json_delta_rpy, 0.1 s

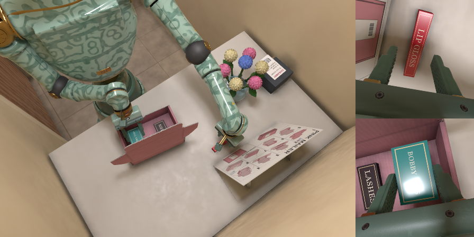R 417 16 103, 54 0 -84, 1 -100 1, 54. L 573 357 54, 0 0 -100, -96 -28 0, 52. Base. Camera 786 55 1148, -33 13 -94, 41 91 -1

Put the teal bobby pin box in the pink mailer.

{"right": {"position": {"x": 0.7, "y": 0.7, "z": -17.0}, "rotation": {"roll": -0.2, "pitch": 1.8, "yaw": -0.4}, "grip": 0.47}}
